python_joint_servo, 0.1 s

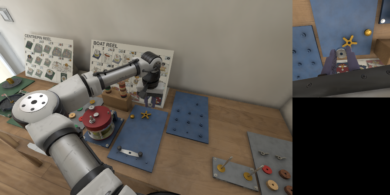R joints -72 99 88 107 -100 -89 -43, 698 153 121, 0 -1 -100, -16 99 -1, 24. Torso joints 644. Base. Head 18 43. Camera 249 26 601, 70 23 -68, 31 -95 0
arm.servo_j([-1.264, 1.736, 1.539, 1.861, -1.741, -1.549, -0.758])
arm.gripper.move(0.024)
torso.move(0.644)
base.move(0.000, 0.000, 0.000)
head.move(0.315, 0.749)

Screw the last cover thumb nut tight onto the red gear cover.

arm.servo_j([-1.317, 1.763, 1.523, 1.876, -1.770, -1.553, -1.028])
arm.gripper.move(0.000)
head.move(0.313, 0.750)
